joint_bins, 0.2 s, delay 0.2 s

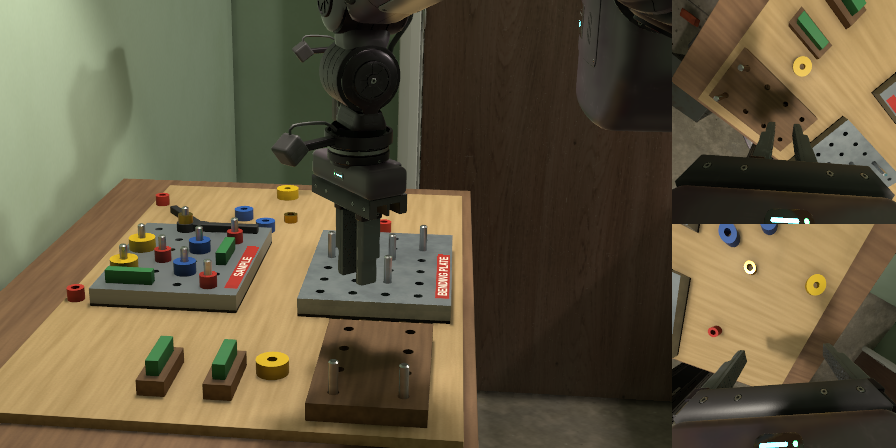R joints 121 61 -134 108 -70 8 -77, 444 -334 119, 0 0 -100, 50 -87 0, 110. L joints 115 57 -123 124 -72 4 13, 387 236 124, 0 0 -100, 63 -78 0, 24. Torso joints 778. Base. Camera 297 1242 523, 11 -94 -33, -99 -11 0

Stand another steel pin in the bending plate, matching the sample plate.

128 128 128 128 128 128 128 255 128 146 124 115 125 124 98 57 128 128 128 128
